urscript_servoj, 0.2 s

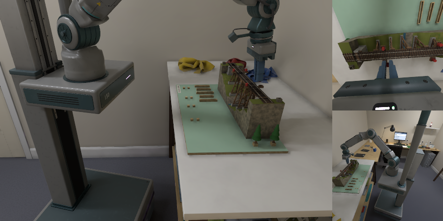R joints 17 47 36 83 -31 52 10, 680 58 169, 13 4 -99, -28 96 0, 8. Torso joints 555. Base. Camera 548 -745 440, -21 86 -47, 97 23 0
servoj([0.3010, 0.8270, 0.6231, 1.4442, -0.5460, 0.9039, 0.1703])
rq_move(237)
set_torso([0.555])
set_base([0.000, 0.000, 0.0000])

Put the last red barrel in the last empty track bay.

servoj([0.3028, 0.8394, 0.6135, 1.4279, -0.5509, 0.8990, 0.1662])
rq_move(243)
set_base([0.000, 0.000, 0.0006])
